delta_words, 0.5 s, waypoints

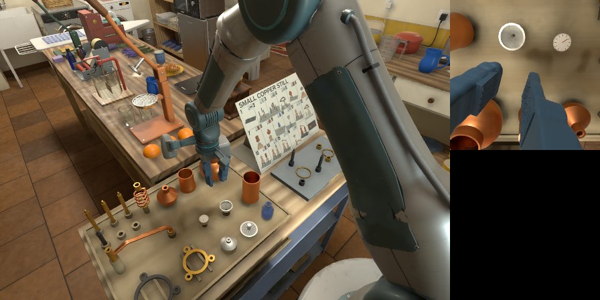R -57 583 529, 1 100 0, -92 1 -39, 26. Base. Camera 738, -2 66 75, 100 3 0

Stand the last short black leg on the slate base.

R left 187 down 13 near 76 tipaway 0 B500500500
